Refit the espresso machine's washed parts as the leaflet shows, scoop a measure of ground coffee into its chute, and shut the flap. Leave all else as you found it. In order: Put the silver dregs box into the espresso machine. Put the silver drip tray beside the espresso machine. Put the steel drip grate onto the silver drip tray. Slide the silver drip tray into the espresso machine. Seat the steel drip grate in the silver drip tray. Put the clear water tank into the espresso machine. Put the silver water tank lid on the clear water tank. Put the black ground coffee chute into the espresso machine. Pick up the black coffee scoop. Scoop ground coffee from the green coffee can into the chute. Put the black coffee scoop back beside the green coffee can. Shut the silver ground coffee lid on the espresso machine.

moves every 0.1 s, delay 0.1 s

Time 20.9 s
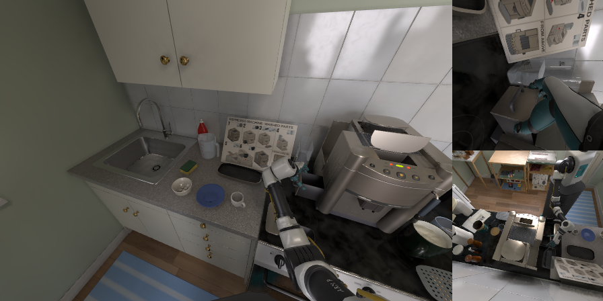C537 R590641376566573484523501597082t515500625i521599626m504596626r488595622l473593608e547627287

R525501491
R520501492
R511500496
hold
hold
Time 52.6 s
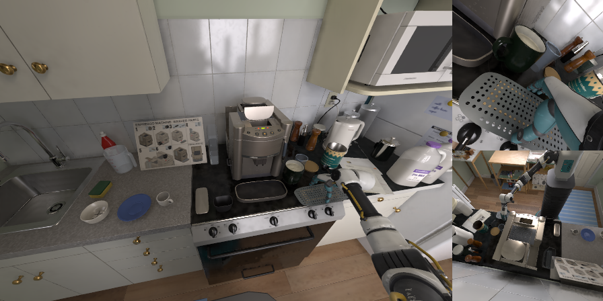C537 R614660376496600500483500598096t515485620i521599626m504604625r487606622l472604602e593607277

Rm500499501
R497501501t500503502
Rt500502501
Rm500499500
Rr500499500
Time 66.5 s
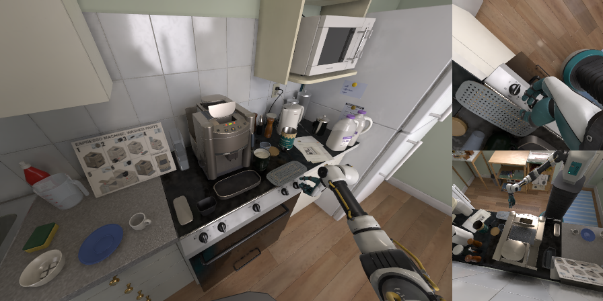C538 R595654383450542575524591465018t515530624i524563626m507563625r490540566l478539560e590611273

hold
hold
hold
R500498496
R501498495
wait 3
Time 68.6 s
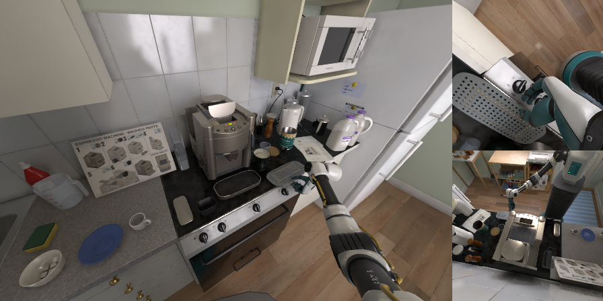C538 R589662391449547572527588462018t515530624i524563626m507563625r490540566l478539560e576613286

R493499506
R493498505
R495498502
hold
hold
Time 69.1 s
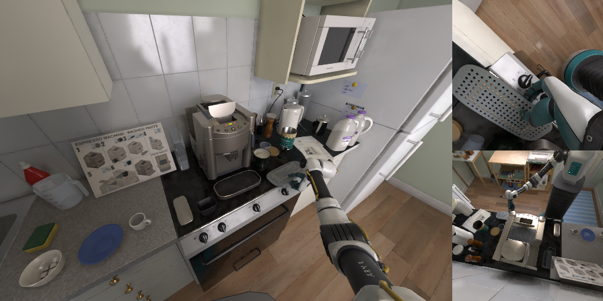C538 R586662396449547572527588462018t515530624i524563625m507563625r490540566l478539560e572612291

hold
R498498496t500504500i500495500m500495500
R498498497
Rt500504500i500495500m500495500
R498498497t500504500i500495500m500495500
R498498497i500495500m500495500
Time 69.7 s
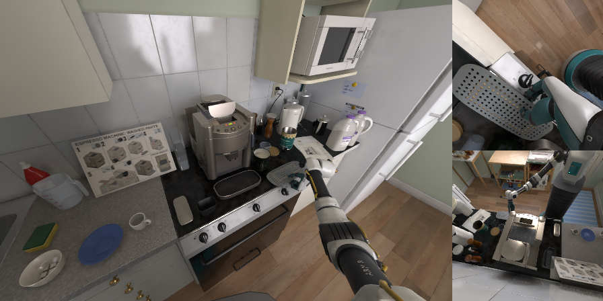C538 R586662396449547572527588462009t515534624i524558625m507558625r490540566l478539560e571611291

Rt500504500i500494500m500495500
Rt500504500i500495500m500496500
Rt500504499i499497499m499497499
Rt502516494i497491496m499493496r500500498l501500498
Rt503527488i496487494m499489493r500500497
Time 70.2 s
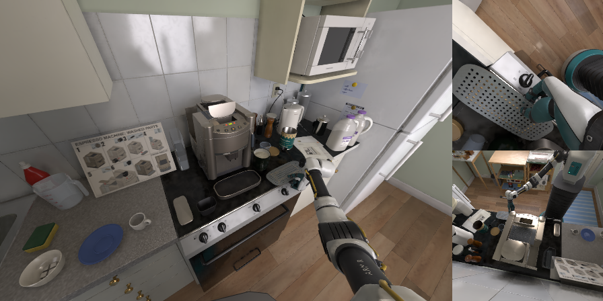C538 R586662396449547572527588462001t515536625i525554626m506552626r490540566l478539560e571611291

Rt504529486i496487494m499487492r500500497l501500497
Rt504529486i496486494m498486492r500500497
Rr500500497l501500498
R499499495500500500500r500500497l501500498
R499497495503500502500r500500497l500500498
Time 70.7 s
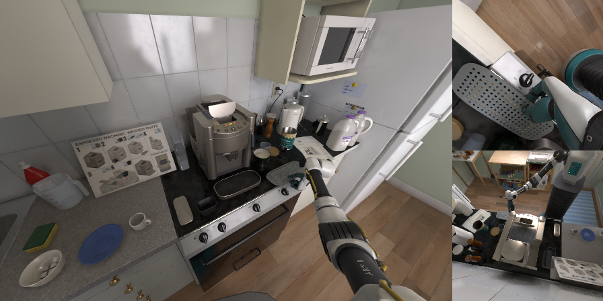C538 R586662396449546573527589462000t515540624i521551625m507551625r490540562l479539556e571611291

R499496495506500504500
R500495495509501505500r500501497l500500498
R500493495510501506500
R500492496510500507500
R499491496510500507500t503527487r500501499l500501499
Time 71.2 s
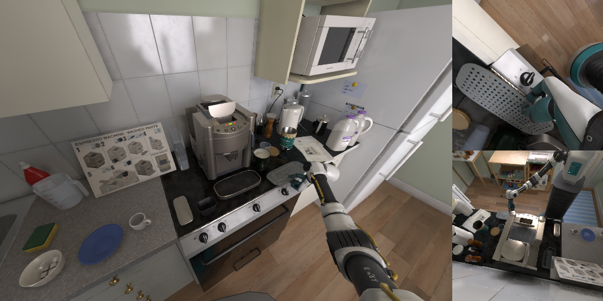C538 R586660396446535577520594472000t515540623i520551625m507551625r490541558l479539553e576613286

R499490496511500507500
R499490496510500507500
R500490497510500506500r499501499l500501499
R499491496508500505500
R499491496506500503500
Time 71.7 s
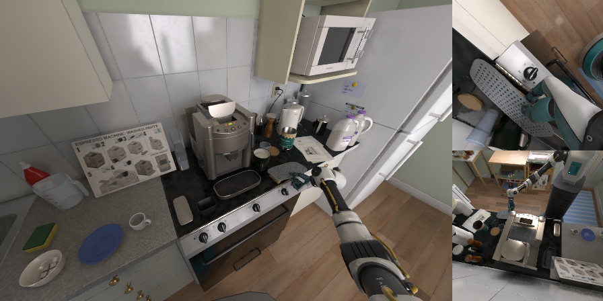C538 R586656396443514581508599488000t516540624i520551625m507549624r490542557l478541552e582614279

R499493496504500502500t501528486i499485493m498490494r500501499l500501499
hold
hold
hold
R497495495504500495500t500529486i502486493m498490494
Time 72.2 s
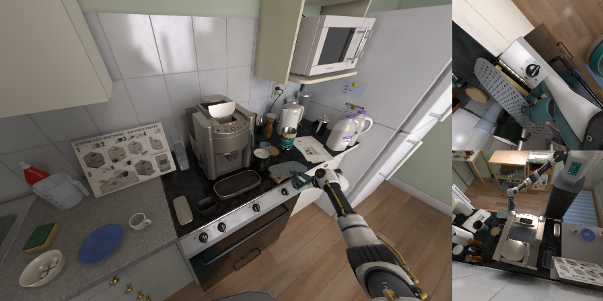C538 R586653396443507582505600494000t516539624i518549624m507548623r490543556l478542551e584614277

R495491492508501490500
R491492488509501489500
R487494486507502492500t499528486i502482491
R482497483505502494500
R477498481505503494500t497527486i501482491m502492495
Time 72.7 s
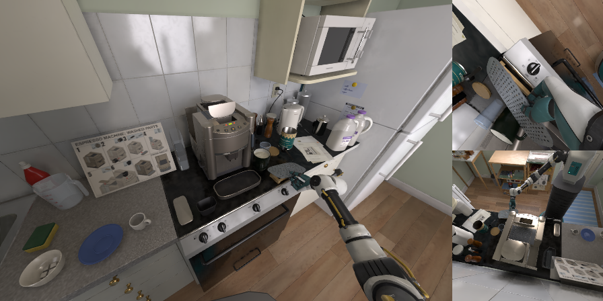C538 R583651393444506583517599504000t516540624i518552625m503547623r490543556l478542550e586617269

R473498479505503494500t497528486i498489495m502490494
R470498479505502496500i498491496m502489493
R468499480503502497500
R466500481i498488495
R465500482501502500500i497490496
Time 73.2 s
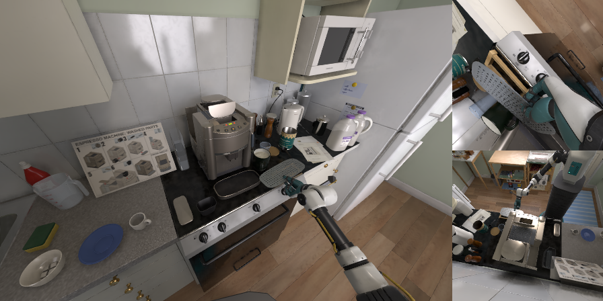C538 R571650384449505586525596510000t514540624i524552625m507549624r490543556l478542550e583624257

R465500482
R464500482500502500500
R464500482
R465500482501501500500
R466500483501501500500
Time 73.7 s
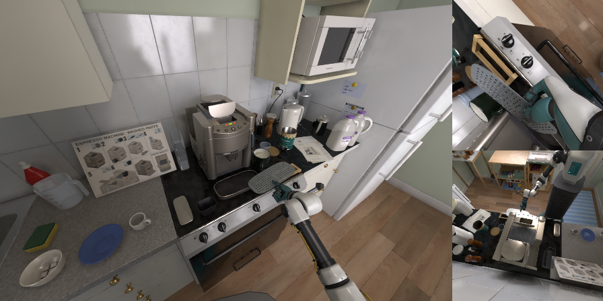C538 R555650376452505587526596509000t514540623i523552625m507549624r490543556l478542550e571633250

R470500485
R474500487500501500500
R479500489500501500500
R483500491
Rt499527487i498489496m497487492
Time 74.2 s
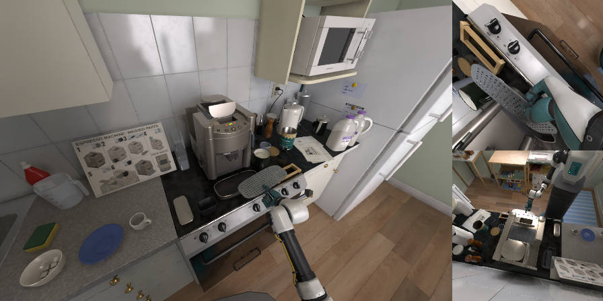C538 R543650369454505588526596508000t514540623i523552625m507549624r490543556l478542550e556639244

R495500497501500500500
hold
Ri497491496m497486492
hold
hold
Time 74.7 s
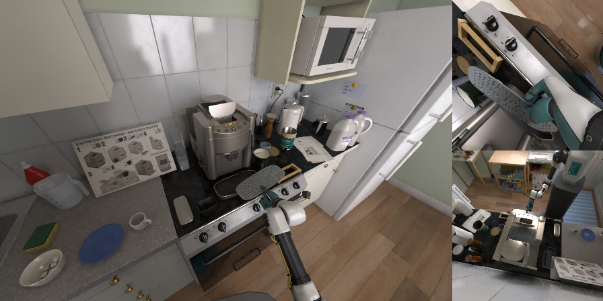C538 R540650368454504589526596509000t514539624i525551625m507549624r490543556l478542550e553639243

R497500499
R496501499
R496501499
hold
hold
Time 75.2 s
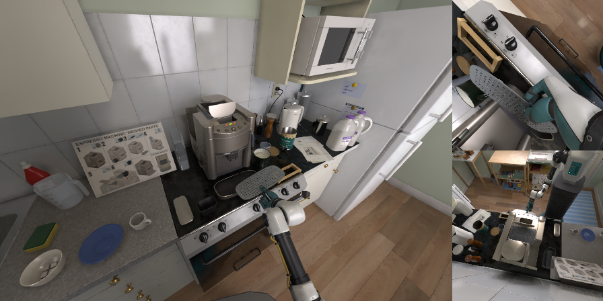C538 R540650368454504589526596509000t514539624i525551625m507549624r490543556l478542550e552640243

Rt500527487m498486491
hold
B499504500
B495513500
B489526500
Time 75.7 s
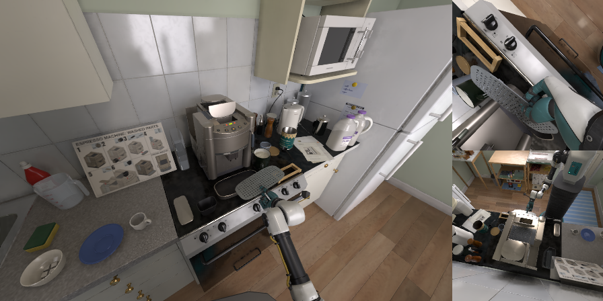C538 R539650368454504589526596509000t514540624i525551625m505549623r490543556l478542550e552639243

B486535500
B485538500
B487532500
B492521501
hold
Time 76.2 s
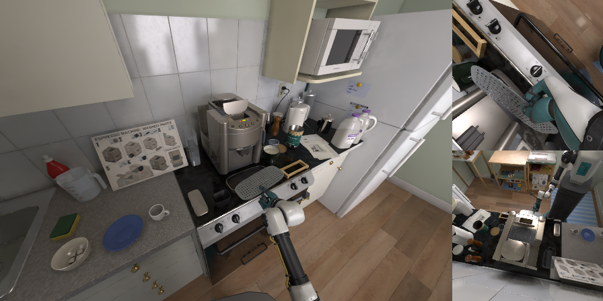C538 R541649369454504589526596509000t514540624i525551625m505549623r490543556l478542550e555640245

hold
hold
Rt501527487i497490495m499486491
hold
hold
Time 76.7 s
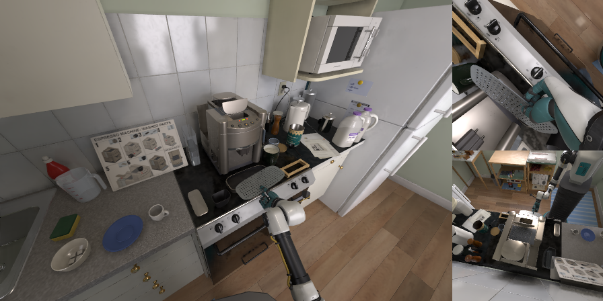C538 R540650368454504589526596509000t514539624i525551625m506549623r490543556l478542550e551639242

hold
hold
hold
hold
hold
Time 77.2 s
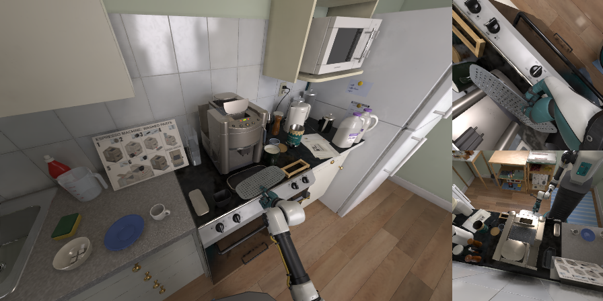C538 R540650369454504589526596509000t515539624i525551625m506549623r490543556l478542550e552640243

R495499503498501501500
R491501509495502503500
R488502515492503505500
R486503517490503505500
R487503517490503504500
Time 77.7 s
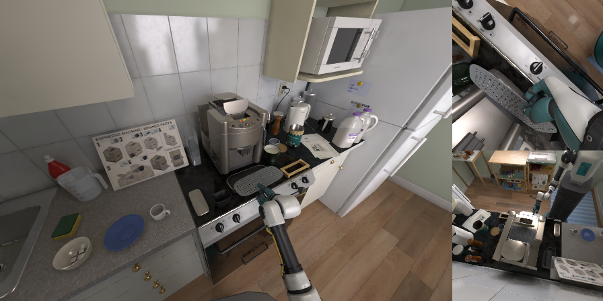C538 R537650373456509589521598500000t515539624i525551625m506549623r490543556l478542550e549640248

R488504516491502502500
R490505514492501499500
R492506511493500498500
R494507509494500497500
R495507506496500498500
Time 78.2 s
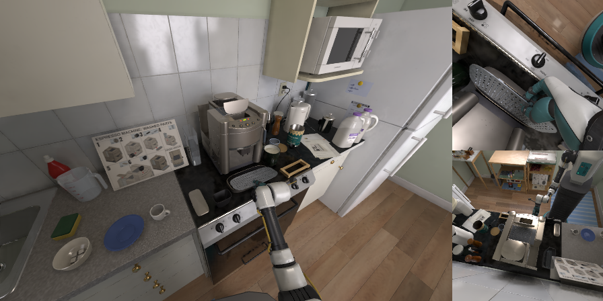C538 R533653381459522588520597485000t515539624i525551625m506549623r490543556l478542550e541638261

R496507503497500498500
R498507501
hold
hold
Rt502527487i496490496m498485490
